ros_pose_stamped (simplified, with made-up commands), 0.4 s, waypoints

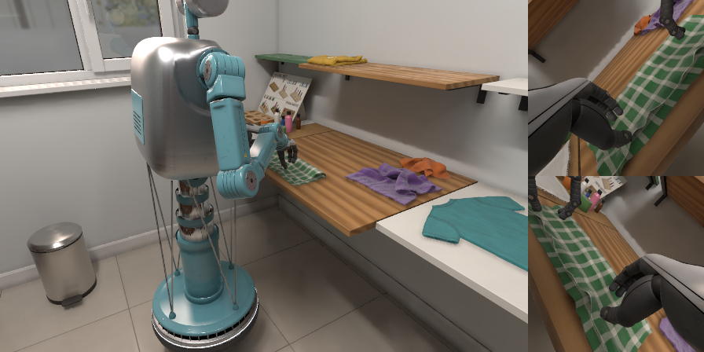R 367 -105 832, 21 11 -97, 86 44 24, 30, tips 15 25 124, 21 69 125, 4 69 126. L 356 113 831, 23 -6 -97, -94 25 -24, 30, tips 15 -25 125, 21 -69 126, 4 -69 126. Base. Camera -309 -1120 1328, 44 80 -41, 87 -49 -2
right_pose: {position: {x: 0.3667, y: -0.1051, z: 0.8322}, orientation: {x: 0.517, y: 0.847, z: 0.105, w: 0.062}}
right_gripper: {position: 0.0296}
right_thumb: {thumb_x: 0.0149, thumb_y: 0.0249, thumb_z: 0.1241}
right_index: {index_x: 0.0213, index_y: 0.0693, index_z: 0.1252}
right_middle: {middle_x: 0.0042, middle_y: 0.0695, middle_z: 0.1255}
left_pose: {position: {x: 0.3560, y: 0.1133, z: 0.8312}, orientation: {x: -0.606, y: 0.786, z: -0.097, w: 0.075}}
left_gripper: {position: 0.0296}
left_thumb: {thumb_x: 0.0153, thumb_y: -0.0246, thumb_z: 0.1246}
left_index: {index_x: 0.0213, index_y: -0.0692, index_z: 0.1256}
left_middle: {middle_x: 0.0043, middle_y: -0.0692, middle_z: 0.1255}
base: {forward: 0.0000, left: 0.0000, turn_left: 0.000}

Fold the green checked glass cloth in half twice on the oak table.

right_pose: {position: {x: 0.3618, y: -0.0730, z: 0.8113}, orientation: {x: 0.600, y: 0.791, z: 0.098, w: 0.072}}
right_gripper: {position: 0.0300}
right_thumb: {thumb_x: 0.0150, thumb_y: 0.0245, thumb_z: 0.1241}
right_index: {index_x: 0.0212, index_y: 0.0695, index_z: 0.1252}
right_middle: {middle_x: 0.0043, middle_y: 0.0697, middle_z: 0.1256}
left_pose: {position: {x: 0.3560, y: 0.1028, z: 0.8113}, orientation: {x: -0.606, y: 0.786, z: -0.097, w: 0.074}}
left_gripper: {position: 0.0295}
left_thumb: {thumb_x: 0.0151, thumb_y: -0.0246, thumb_z: 0.1249}
left_index: {index_x: 0.0213, index_y: -0.0693, index_z: 0.1256}
left_middle: {middle_x: 0.0043, middle_y: -0.0691, middle_z: 0.1256}
